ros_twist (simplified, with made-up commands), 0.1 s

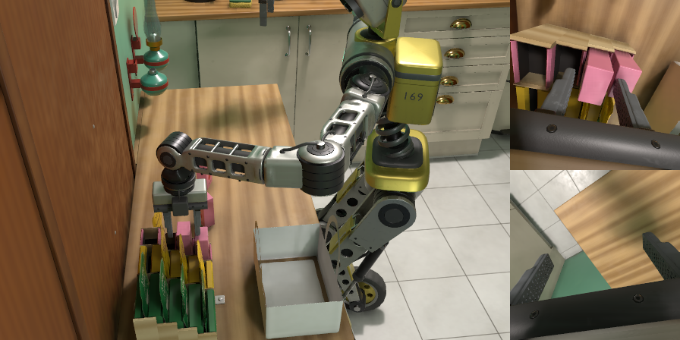R 380 -349 308, 0 0 -100, 0 100 0, 110. L 403 485 129, 0 0 -100, -95 -31 0, 48. Base. Camera 61 1336 949, 17 -79 -59, -98 -21 0

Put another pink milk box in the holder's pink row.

right_twist: {linear: {x: 0.000, y: 0.000, z: 0.000}, angular: {x: 0.00, y: 0.00, z: 0.00}}
right_gripper: {position: 0.110}
left_twist: {linear: {x: 0.000, y: 0.000, z: 0.000}, angular: {x: 0.00, y: 0.00, z: 0.00}}
left_gripper: {position: 0.054}
cmd_vel: {linear: {x: 0.000, y: 0.000}, angular: {z: 0.00}}
